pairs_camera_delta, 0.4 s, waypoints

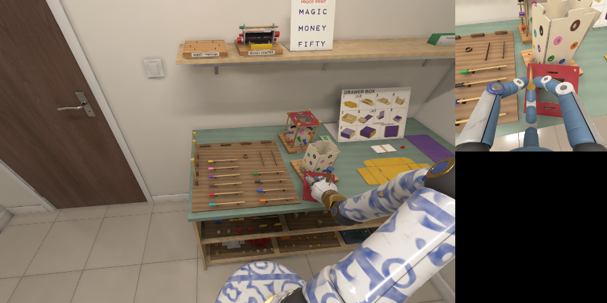R 362 123 823, 5 -24 97, 84 54 9, 10, tips 0 -13 147, 11 6 147, -11 7 146. Base. Head -2 43. Camera 1563, 0 -73 -68

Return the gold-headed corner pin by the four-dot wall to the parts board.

position x=+7 y=-4 z=-12 rotation rx=-3.2 ry=-4.5 rz=-1.1 grip=-10 thumb thumb_x=+0 thumb_y=+8 thumb_z=-4 index index_x=-10 index_y=-7 index_z=-6 middle middle_x=+8 middle_y=-5 middle_z=-5 | base forward=+0 left=+0 turn_left=+0.0 | head pan=-0.1 tilt=+0.0
